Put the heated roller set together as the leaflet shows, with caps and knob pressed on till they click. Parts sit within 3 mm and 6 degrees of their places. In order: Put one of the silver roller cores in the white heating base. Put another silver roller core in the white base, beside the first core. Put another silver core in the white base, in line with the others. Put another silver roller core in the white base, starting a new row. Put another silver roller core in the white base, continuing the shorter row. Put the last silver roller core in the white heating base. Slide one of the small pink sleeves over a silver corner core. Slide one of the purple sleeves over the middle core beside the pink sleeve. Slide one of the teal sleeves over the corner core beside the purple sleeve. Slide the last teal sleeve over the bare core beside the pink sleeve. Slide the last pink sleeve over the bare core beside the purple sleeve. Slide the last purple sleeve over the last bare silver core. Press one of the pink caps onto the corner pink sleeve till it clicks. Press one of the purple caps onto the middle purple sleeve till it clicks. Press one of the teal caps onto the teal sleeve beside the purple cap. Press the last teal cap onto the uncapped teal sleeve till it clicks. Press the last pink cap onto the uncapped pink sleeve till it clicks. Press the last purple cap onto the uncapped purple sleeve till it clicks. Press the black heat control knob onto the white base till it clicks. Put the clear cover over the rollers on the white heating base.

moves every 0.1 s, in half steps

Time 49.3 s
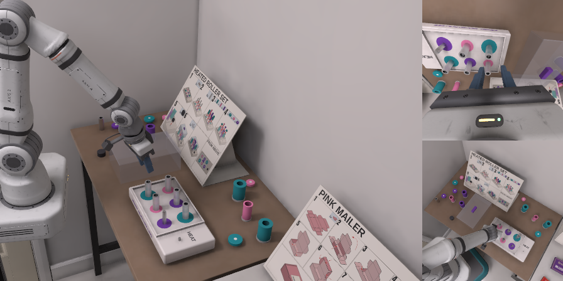C534 R458733559522596516440500580037e378612544

R448516604502472501500
R448518604502472501500
R448520604502472501500
R448520604502472501500
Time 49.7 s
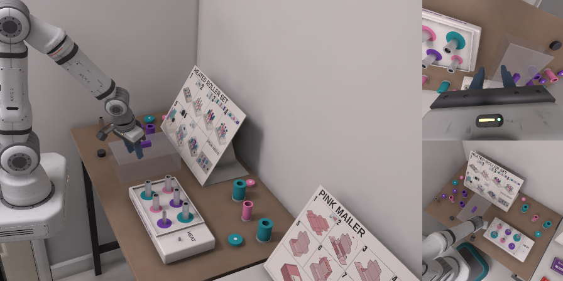C534 R446737581518596520424500566037e377612547

R446518602502472501500
R446518602503472500500
R446520602503472500500
R447520605502472501500
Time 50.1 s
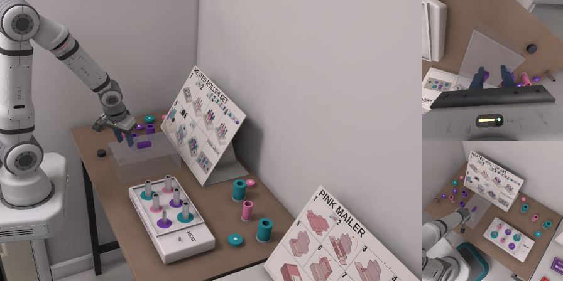C534 R435741603514596524413501548037e379613553

R447518605502472501500
R448518604502472501500
R446518602502472501500
R446518602502472501500
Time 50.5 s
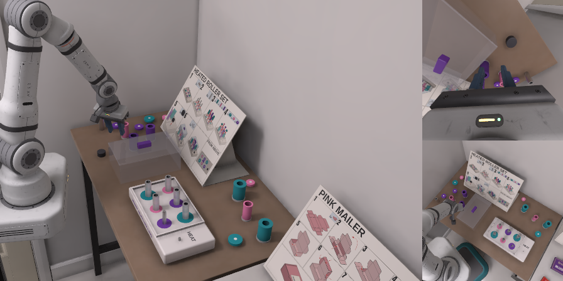C534 R423745625508596526404500529037e383615564

R446520602502472501500
R448520604502472501500
R448518604503472500500
R446518602503472500500
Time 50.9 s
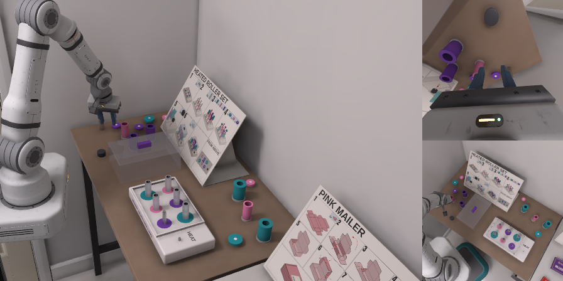C534 R411749647503596527400500509037e384619579

R446518600502472501500
R452518595502474501500
R466514570502482501500
R478508541502490501500
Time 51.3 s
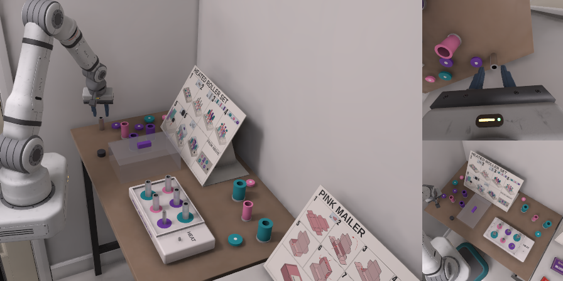C534 R401752666498596527400500491037e383625592

R491504518502494501500
hold
hold
R500502500
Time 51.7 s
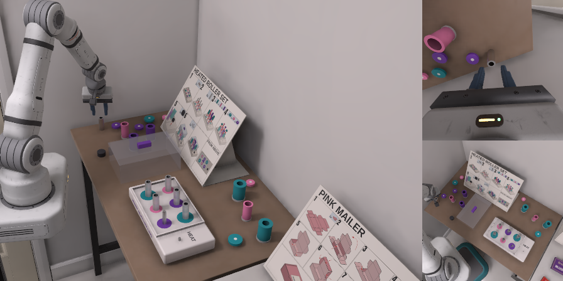C534 R400753668497596528401500489037e383626593

hold
hold
hold
R501512498
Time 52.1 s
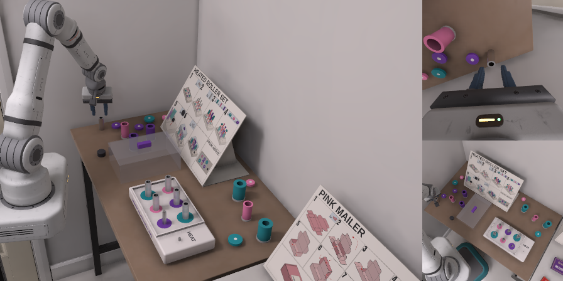C534 R400753668497596528401500489037e383626594

R504526498
R503540500
R500544500
R498536499
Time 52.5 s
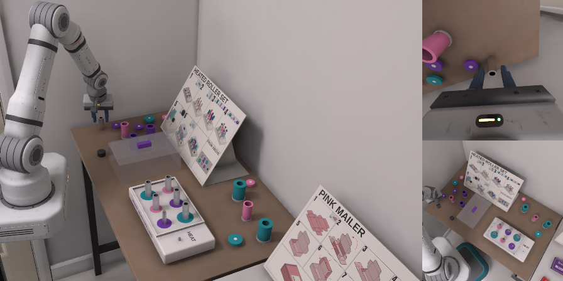C534 R400762668497596528401500489037e385630598

R500522500
hold
R500502500
hold
R500500500500500500463
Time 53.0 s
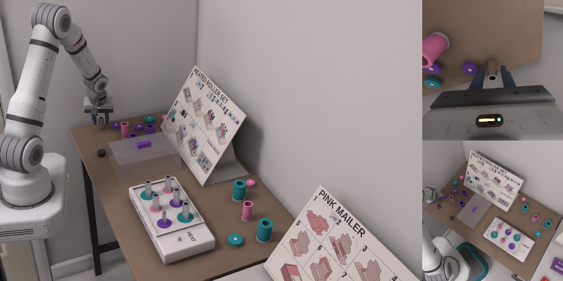C534 R400764668497596528401500489037e386631600

hold
hold
hold
hold
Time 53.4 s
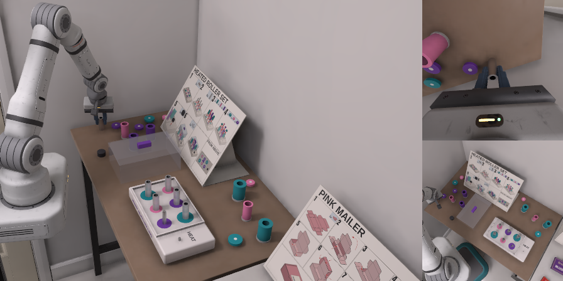C534 R400764668497596528401500489020e386631600

hold
hold
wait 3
R504466488500504500500
R512434474500506500500
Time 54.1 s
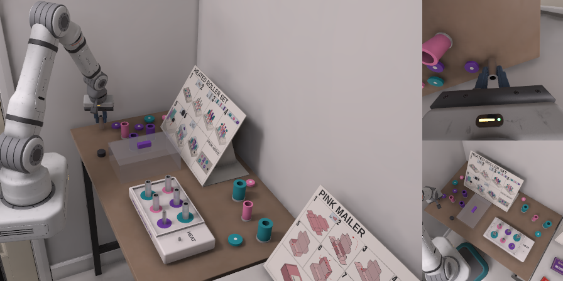C534 R401759667497596528400500490020e385630598

R525426448500512500500
R539438427498518499500
R546450411498522499500
R549460404500522500500
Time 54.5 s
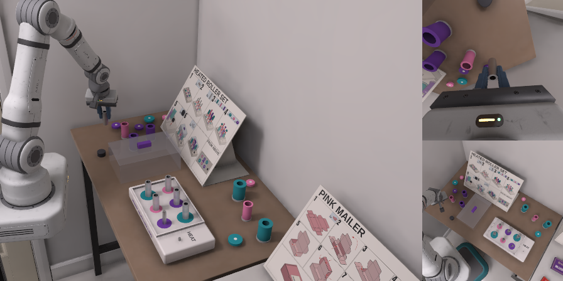C534 R409746650501596528400500504020e383620581

R551470401500524500500
R553476399498524499500
R553478399498524499500
R553480399497524500500
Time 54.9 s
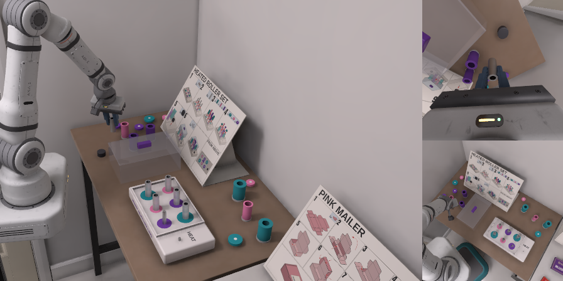C534 R421740629506596528402500522020e381615564

R554484398497526500500
R554486398498526499500
R552488396498524499500
R552490396498524499500
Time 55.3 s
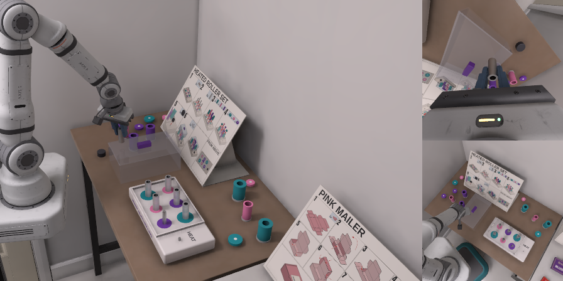C534 R433737607511596526408500539020e378612553

R552490396498526499500
R553490395498526499500
R553488395498526499500
R553488395498524499500
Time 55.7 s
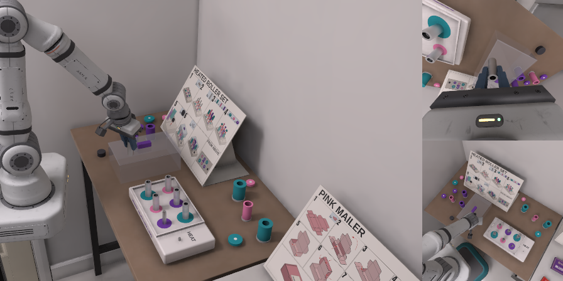C534 R444735584516596524417500556020e374612547

R555490396497524500500
R555490396497526500500
R555492396498526499500
R552492394498526499500
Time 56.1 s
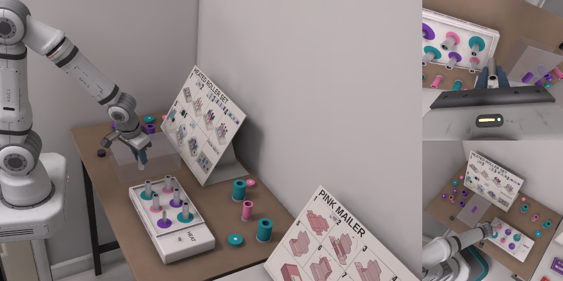C534 R456732562520596521429500570020e376612545

R553494395498526499500
R553496395497524500500
R553498395497524500500
R553502395500526500500
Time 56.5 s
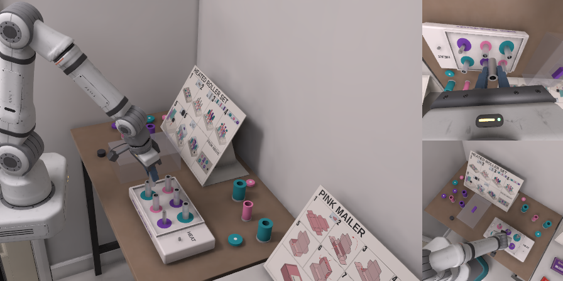C534 R467732540523596516443500582020e384613541

R552510396500526500500
R549518404498522499500
R534522433498516499500
R517524465
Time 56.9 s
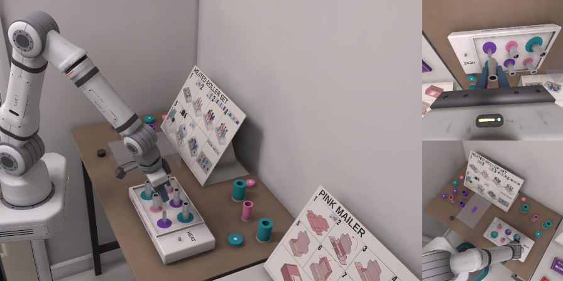C534 R476735523525596513456500590020e395616535

R507516488
R502508497498502499500
hold
hold
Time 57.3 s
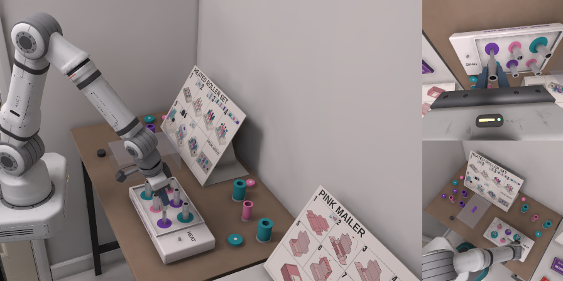C534 R476737522526596512456501590020e397616534

R500500500
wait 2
R500508500
R502514501500500503500
R503516500
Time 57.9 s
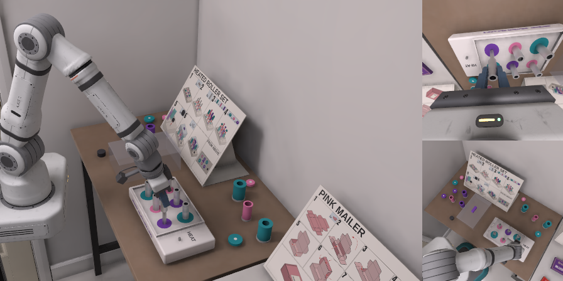C534 R477739522525596512456500590020e398617534

R501516498500500500500
R498522499
R499528502
R500536500
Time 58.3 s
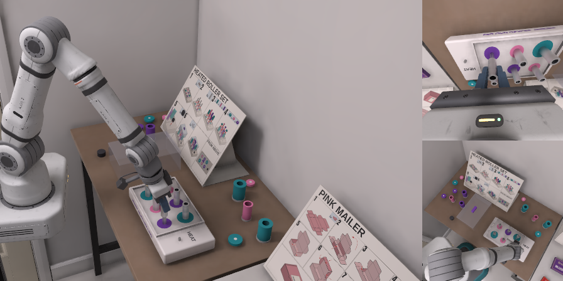C534 R476745522525596512456500590020e402618533

R500540500
R500536500
R500528500
R498518499
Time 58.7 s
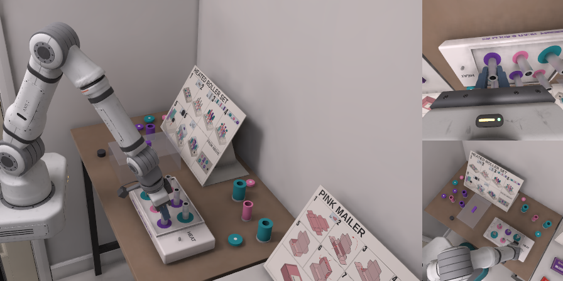C534 R476752522525596512456500590020e408621531

R498508499
hold
hold
R500500500500500500512
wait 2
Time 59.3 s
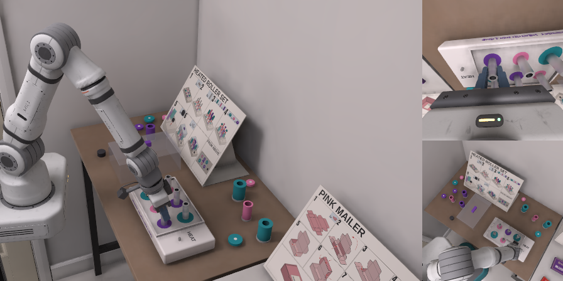C534 R476752522525596512456500590023e408621531

hold
R500500500
hold
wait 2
R500464500
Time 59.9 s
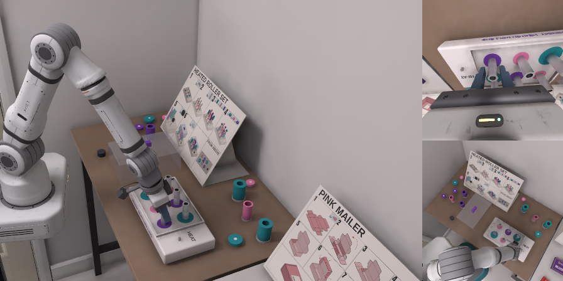C534 R476752522525596512456500590032e408621531

R504432501500500500516
R525436510498498503500
R557460518497498508500
R584486525497498510500
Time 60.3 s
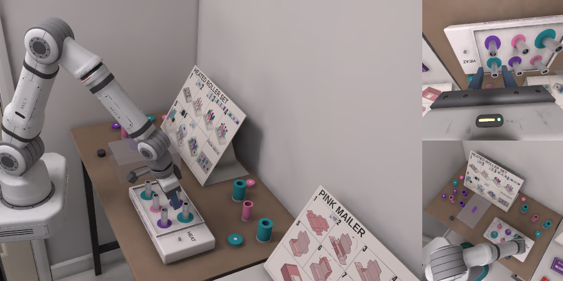C534 R485740525522597511455500590045e404619534

R596502529494498511500
R601512530494498511500
R602518531494498511500
R602522531494498511500
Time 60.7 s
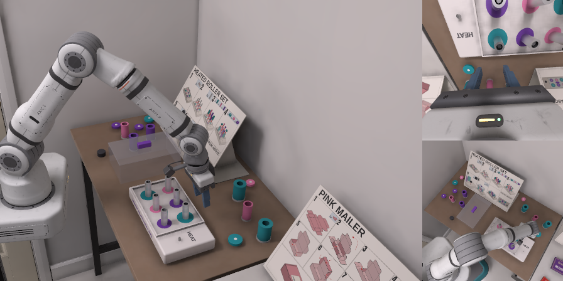C534 R507743532513599506454500589048e422628536

R601522530494498511500
R600524531494498511500
R600524531495498509500
R598524530495498509500
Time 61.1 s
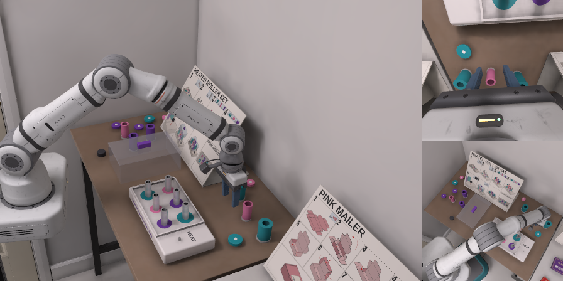C534 R529748539504600502453500588048e442645540

R590522527495498509500
R565516520496498505500
R537508511499498502500
R515500504
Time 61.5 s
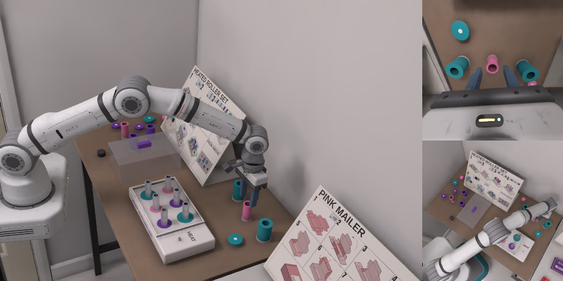C534 R541751542499600500451499587048e453661543

hold
hold
hold
hold
R500512500
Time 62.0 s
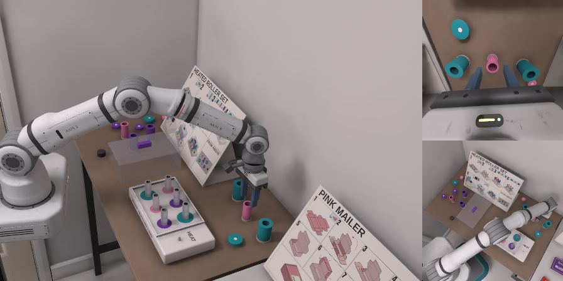C534 R541752543500600500451500587048e454661543

R502526501
R502534501
R500536500
R500528500498500499500
